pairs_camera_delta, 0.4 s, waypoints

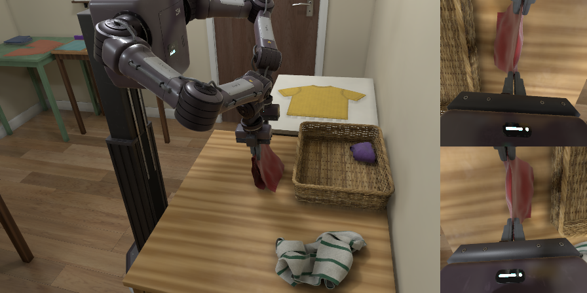R 124 32 1211, 17 76 62, 95 5 -32, 3. L 162 -36 1310, 9 90 42, -95 -5 31, 3. Base. Camera 820, -8 -84 -54

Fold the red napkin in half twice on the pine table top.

R: position x=-46 y=+33 z=+39 rotation rx=-2.1 ry=+4.2 rz=-6.0 grip=+3 | L: position x=-46 y=+33 z=+39 rotation rx=-2.5 ry=+4.4 rz=-5.7 grip=-2 | base forward=+0 left=+0 turn_left=+0.0
